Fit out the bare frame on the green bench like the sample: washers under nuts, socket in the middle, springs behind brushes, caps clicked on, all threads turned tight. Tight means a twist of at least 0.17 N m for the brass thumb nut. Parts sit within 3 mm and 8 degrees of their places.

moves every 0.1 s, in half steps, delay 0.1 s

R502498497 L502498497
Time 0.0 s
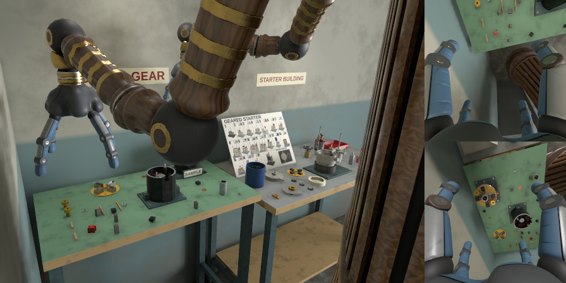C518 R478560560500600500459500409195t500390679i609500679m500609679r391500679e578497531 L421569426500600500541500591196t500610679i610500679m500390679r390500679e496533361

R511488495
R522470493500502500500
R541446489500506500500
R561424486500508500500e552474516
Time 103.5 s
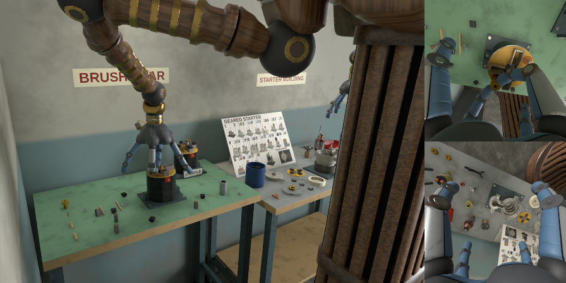C518 R677579618500600500402500483195t500390679i609500679m500609679r391500679e737546541 L455610497500600500503500600018t500519662i616500677m500481663r377500675e437477416

hold
hold
L501500498500496500500t500496498m500508495r495500497
L501500498500486500500t500499499m500503498r498500499
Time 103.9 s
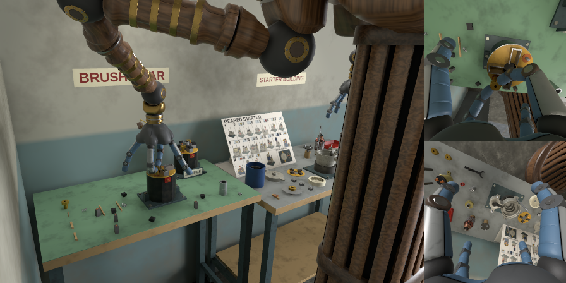C518 R677579618500600500402500483195t500390679i609500679m500609679r391500679e737546541 L455610498500600500506500600019t500519662i616500677m500481663r377500675e437477416

L501498498500454500500t500501500m500499500r499500500e499502502
L503498499502422501500t500502500r501500500
L503498499502408501500t500502500m499498500e499508497
L502500497500408500500t500503500m499498499r502500501
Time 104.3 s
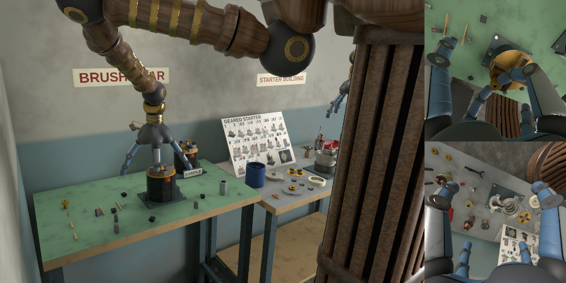C518 R677579618500600500402500483195t500390679i609500679m500609679r391500679e737546541 L455610498500600500465500594022t500520662i616500677m501478664r378500675e437478415

L501500498500408500500i505500497m499497499r499500500e498512496
L501500498500406500500
L501500496500406500500i512500494r490500494e498512496
L499500497500408500500i515500492r485500490
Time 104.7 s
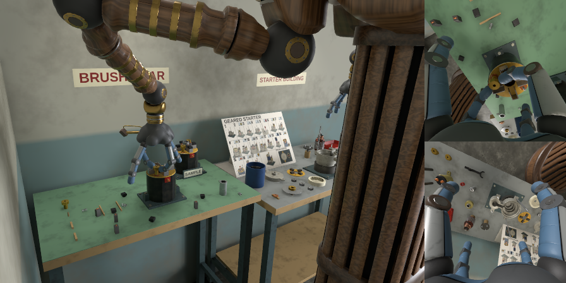C518 R677579618500600500402500483195t500390679i609500679m500609679r391500679e737546541 L456610498500600500413500548028t500523662i620500675m500476663r376500674e437480414

L499498497500408500500t500501501i516500490r489500492e498512496
L499498497500408500500i516500489r487500490
L501500498500408500500i512500490e498512496
L501500498500408500500i509500493
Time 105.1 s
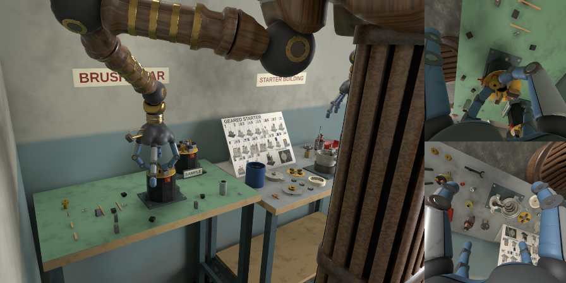C518 R677579618500600500402500483195t500390679i609500679m500609679r391500679e737546541 L455609498500600500402500480029t500524663i640500663m500475663r364500666e437483412

L499500497500406500500r495500496e499514494
L499500497500404500500i505500496r495500496
L501498498500404500500i502500498e498516492
L501498498500404500500i501500499r497500497
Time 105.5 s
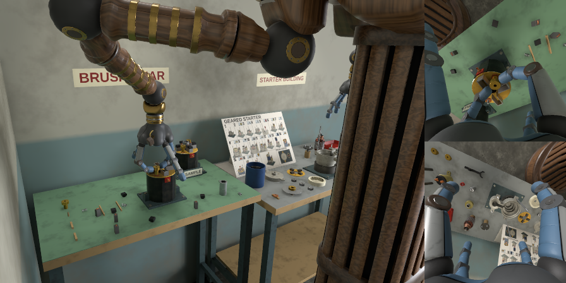C518 R677579618500600500402500483195t500390679i609500679m500609679r391500679e737546541 L455610498500600500440500420029t500524663i645500659m500475663r357500660e437486410

L499500497500404500500i502500498r497500497e498516492
L499500497500404500500
L501500498500404500500r496500496e499518494
L501500498500404500500
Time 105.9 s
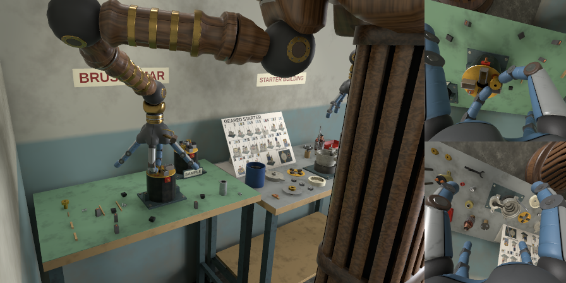C518 R677579618500600500402500483195t500390679i609500679m500609679r391500679e737546541 L455610498500600500509500400029t500524663i644500660m500475663r357500660e436489408

L499500497502404501500
L499500497502404501500e500518493
L501498498500404500500
L501498498500404500500
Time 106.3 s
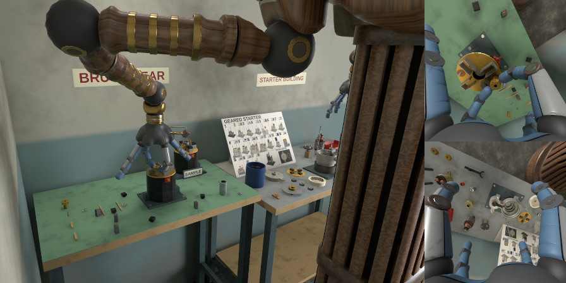C518 R677578618500600500402500483195t500390679i609500679m500609679r391500679e737546541 L455610498500600500573500432029t500524663i644500659m500475663r357500660e436494405

L501500498500404500500e500522493
L499500497500404500500
L499500497500404500500e501524488
L501500498500404500500
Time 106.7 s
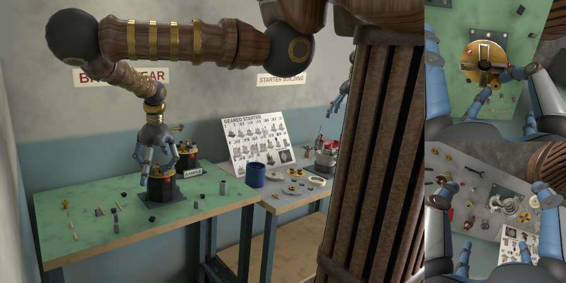C518 R677579618500600500402500483195t500390679i609500679m500609679r391500679e737546541 L455610498500600500600500499029t500524663i644500659m500475663r357500660e437499404

L501498498500404500500t500499500i502500498m500501500r497500497e501524491
L501500498502404501500t500495500m500505500
L499500497502404501500e503526495
L501500496500420500500t500495500m500505500
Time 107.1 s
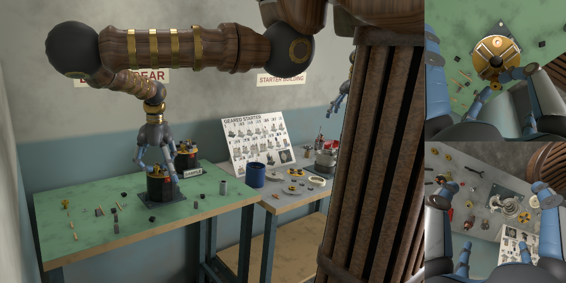C518 R677579618500600500402500483195t500390679i609500679m500609679r391500679e737546541 L455610498500600500575500566024t500521663i643500660m500478663r358500661e437505401

L501498498500456500500t500495500m500500499
L501498498t500498498i502500498m499503497r497500497
Lt500496496i499500501m499507495r500501500
L499500497500516500500t500495495i495500504m499512493r504500504
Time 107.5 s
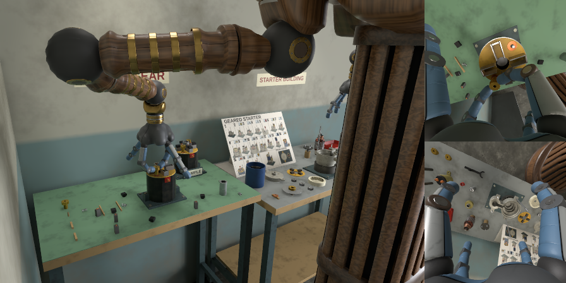C518 R677579618500600500402500483195t500390679i609500679m500609679r391500679e737546541 L456610498500600500553500585021t500518663i643500661m500478663r358500661e438508400

L499498497500552500500i492500506m499511494r507500506e497484508
L499498497500584500500i491500507m500510494r508500506
L501498498500596500500i492500506r508500506e495470514
L501498498500596500500t500494496i492500505r507500505
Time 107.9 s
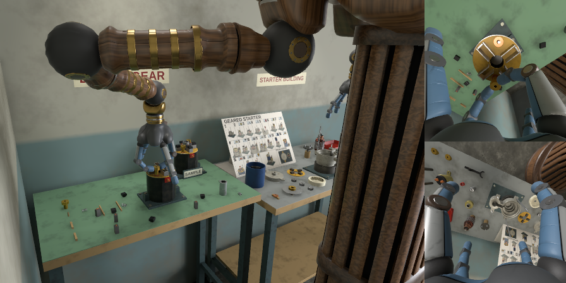C518 R677579618500600500402500483195t500390679i609500679m500609679r391500679e737546541 L455610498500600500584500554019t500518662i635500667m499480662r366500667e437505401

L501498498500596500500i496500503e497472512
L499498497500594500500i497500502r502500501
L499498497500594500500i496500502m502509494e498474511
L499498497500594500500i499500501r501500500
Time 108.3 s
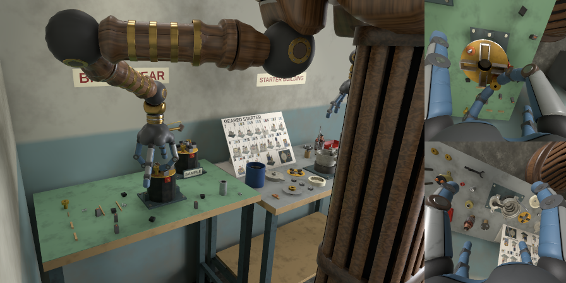C518 R677579618500600500402500483195t500390679i609500679m500609679r391500679e737546541 L456610498500600500599500484019t500518662i629500671m499480662r371500671e437499403

L499498497500596500500i498500501r504500502e498476513
L498498499500596500500i497500501r505500503
L498498499500594500500i498500501r506500503e499478516
L500498500500594500500i497500501r505500503
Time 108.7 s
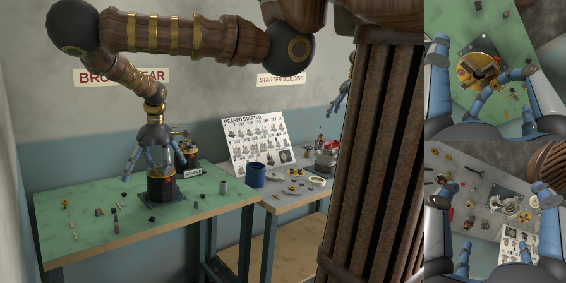C518 R677579618500600500402500483195t500390679i609500679m500609679r391500679e737546541 L456610497500600500563500423018t500519663i624500673m500481662r375500673e436494406

L498498499500596500500i496500502
L498498499500596500500m501508495r504500502e500480514
L500498500500594500500i495500502r502500501
L500498500500594500500
